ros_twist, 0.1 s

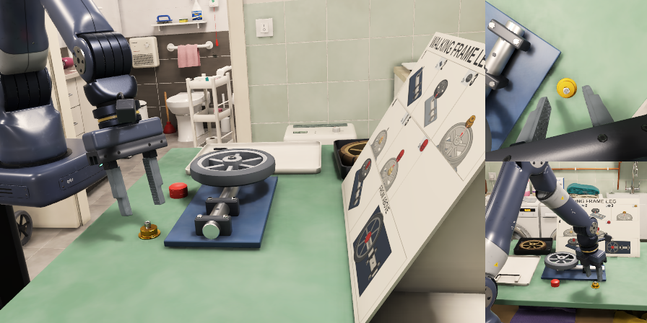R 489 -246 902, 22 -13 -97, -50 -86 0, 46. Base. Camera 869 -825 1170, -33 89 -30, 94 32 -7

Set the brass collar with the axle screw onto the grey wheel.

twist: {linear: {x: 0.025, y: -0.021, z: -0.085}, angular: {x: 0.00, y: 0.00, z: 0.00}}
gripper: {position: 0.044}
cmd_vel: {linear: {x: 0.000, y: 0.000}, angular: {z: 0.00}}
